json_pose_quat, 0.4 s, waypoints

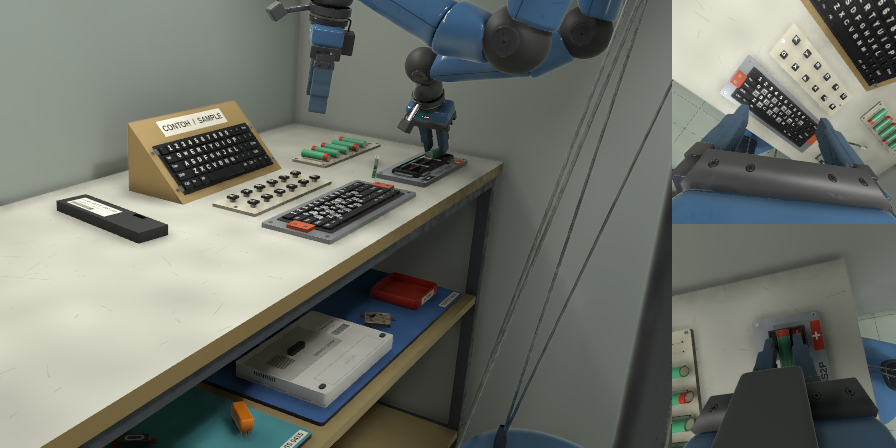R 407 -346 40, -7 -53 -84, -99 13 0, 26. L 502 132 205, 12 -4 -99, 43 -90 9, 94. Base. Camera -15 1369 443, 33 -89 -32, -93 -37 7
{"right": {"position": [0.407, -0.346, 0.040], "rotation": [0.211, 0.634, -0.721, 0.185], "gripper": 0.026}, "left": {"position": [0.502, 0.132, 0.205], "rotation": [0.032, 0.973, 0.224, 0.053], "gripper": 0.094}, "base": [0.000, 0.000, 0.000]}

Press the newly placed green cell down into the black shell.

{"right": {"position": [0.411, -0.347, 0.057]}}
